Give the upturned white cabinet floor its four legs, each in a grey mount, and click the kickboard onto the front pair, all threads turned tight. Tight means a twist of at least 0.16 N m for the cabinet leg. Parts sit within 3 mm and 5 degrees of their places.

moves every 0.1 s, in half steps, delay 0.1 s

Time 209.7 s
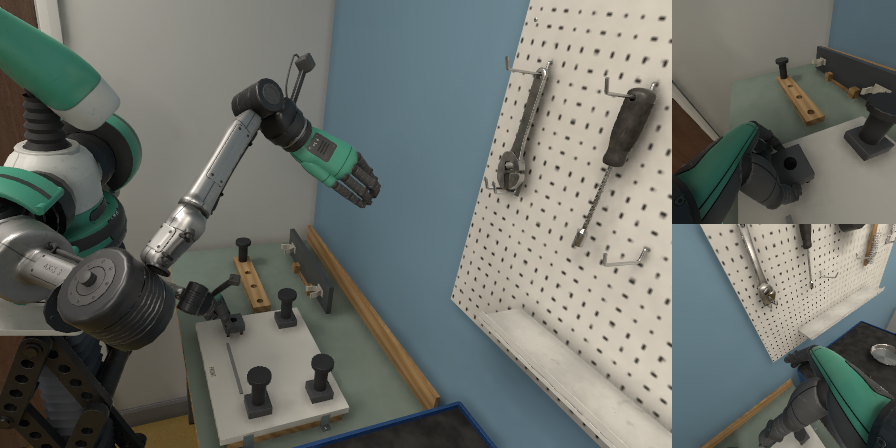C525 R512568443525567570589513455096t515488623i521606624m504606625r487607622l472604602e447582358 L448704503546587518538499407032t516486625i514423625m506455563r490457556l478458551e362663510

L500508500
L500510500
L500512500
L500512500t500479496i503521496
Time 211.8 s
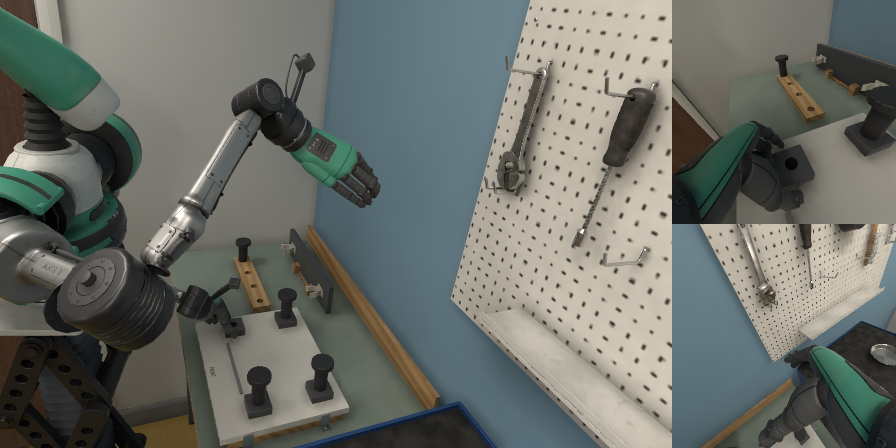C525 R512568443525567570589513455096t515488623i521606624m504606625r487607622l472604602e447582358 L448704502546587517538499407047t515496625i515410626m506457572r490459563l478460556e361663509

L487462582497528511500r500500502e451486553
L491474603496534514500m500500501l501500502e437482544
L492482610498536513500e443476557
L493484609501536513500r500501501e456468580
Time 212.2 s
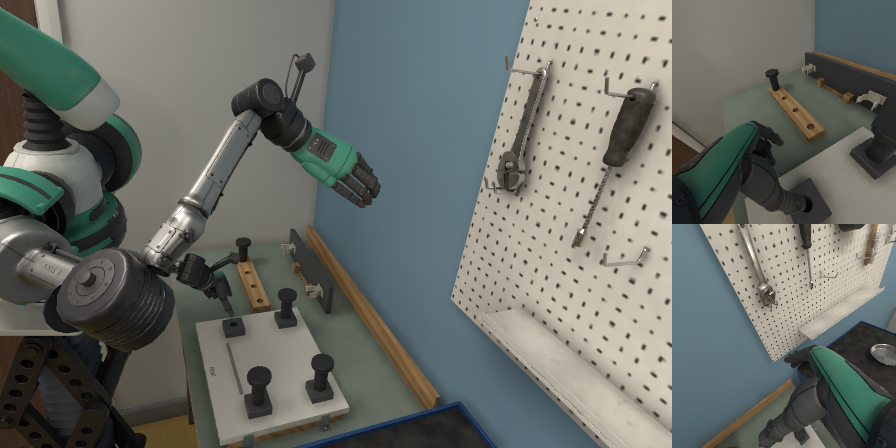C525 R512568443525567570589513456096t515488623i521606624m504606625r487607622l472604602e447582358 L445695517541591507521498402054t515501625i515406626m506457574r490459565l478460558e352660519

L493484606501536513500l500501501e466460588
L493484606501536516500e469452588
L493484606502536514500e472446582
L495482607504536513500e473440578
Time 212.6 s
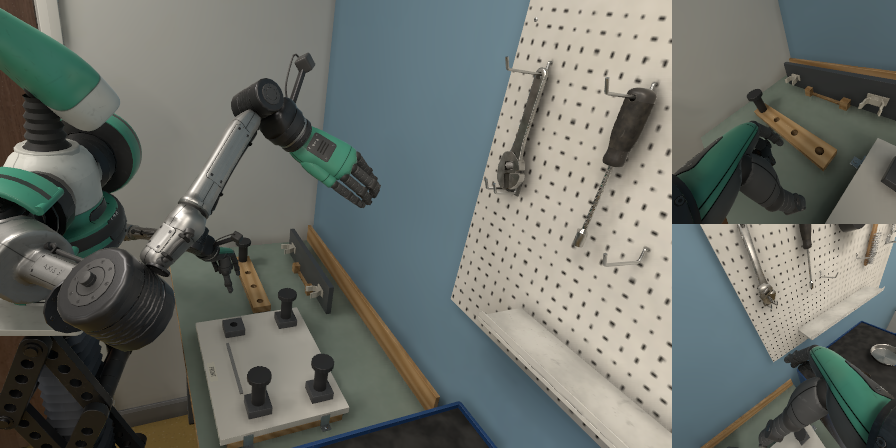C525 R512568443525567570589513456096t515488623i521606624m504606625r487607622l472604602e447582358 L443692540531595497494499400054t515501625i515406626m506457574r490460566l479461560e344652537

L495484605504536513500e477436570
L495484605505536514500e481436563
L493484606506536513500e485436554
L492486604506534513500e488438549
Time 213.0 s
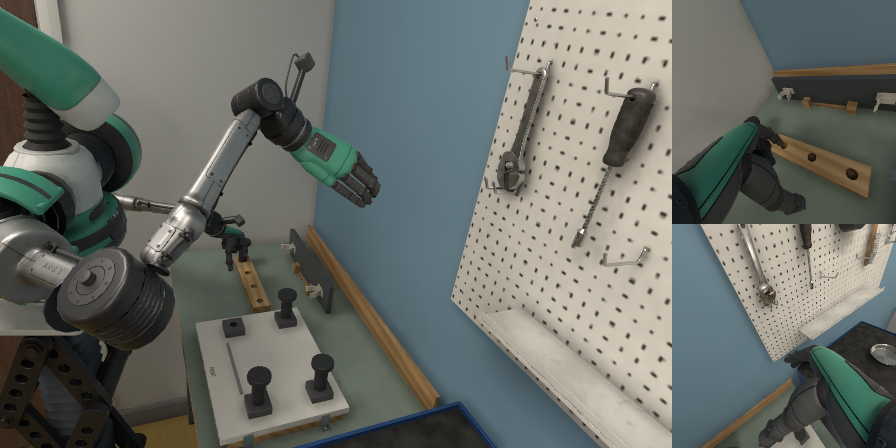C525 R512568443525567570589513456096t515488623i521606624m504606625r487607622l472604602e447582358 L442688563519598492467499406054t515501625i515406626m506457574r490460566l479461560e339638553

L493484603508534512500e495442542
L493484603508536512500e498446537
L493484603509536510500e504448534
L494488597511534509500e508454530
